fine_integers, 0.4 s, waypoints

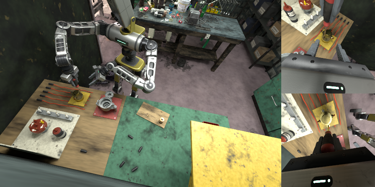R 525 -123 238, 0 0 -100, -98 -19 0, 29. L 443 -59 217, 53 -58 -61, -74 -67 0, 56. Base. Camera 835 490 996, -52 -19 -83, -47 88 9
52504,-12305,23758,24191,-19992,26,2922,44269,-5946,21693,23236,-10283,11426,5553,0,0,0

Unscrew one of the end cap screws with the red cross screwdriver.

52357,-12226,23562,30095,-8979,44,1923,44309,-5947,21665,23240,-10280,11416,5553,2,1,-3
